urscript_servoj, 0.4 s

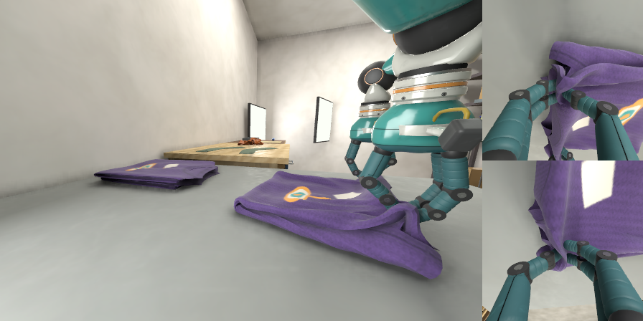R joints 84 118 -75 109 101 -70 -22, 384 -530 57, 0 -8 -100, 82 57 -4, 0, tips 0 -7 142, 12 9 144, -12 10 144. L joints 147 -19 -92 53 -62 67 132, 260 -352 58, 4 -12 -99, 83 56 -3, 0, tips 0 7 141, 12 -9 145, -12 -10 145. Torso joints 386. Base. Head -28 10. Camera 177 -44 167, 87 -46 -17, -47 -88 0
servoj([1.4638, 2.0537, -1.3080, 1.9048, 1.7703, -1.2299, -0.3767]) # right
rq_move(255) # right
set_thumb([0.000, -0.007, 0.142]) # right
set_index([0.012, 0.009, 0.144]) # right
set_middle([-0.012, 0.010, 0.144]) # right
servoj([2.5730, -0.3344, -1.6041, 0.9277, -1.0762, 1.1707, 2.3056]) # left
rq_move(255) # left
set_thumb([0.000, 0.007, 0.141]) # left
set_index([0.012, -0.009, 0.145]) # left
set_middle([-0.012, -0.010, 0.145]) # left
set_torso([0.386])
set_base([0.000, 0.000, 0.0000])
set_head([-0.4893, 0.1757])

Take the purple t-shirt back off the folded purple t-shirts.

servoj([1.4641, 2.0501, -1.3069, 1.9018, 1.7695, -1.2327, -0.3761]) # right
set_thumb([0.000, 0.016, 0.127]) # right
set_index([0.012, -0.011, 0.134]) # right
set_middle([-0.012, -0.010, 0.134]) # right
servoj([2.5715, -0.3336, -1.6047, 0.9269, -1.0760, 1.1713, 2.3034]) # left
set_thumb([0.000, -0.015, 0.127]) # left
set_index([0.012, 0.012, 0.134]) # left
set_middle([-0.012, 0.011, 0.134]) # left
set_base([-0.062, -0.062, 0.0005])
set_head([-0.4866, 0.1759])
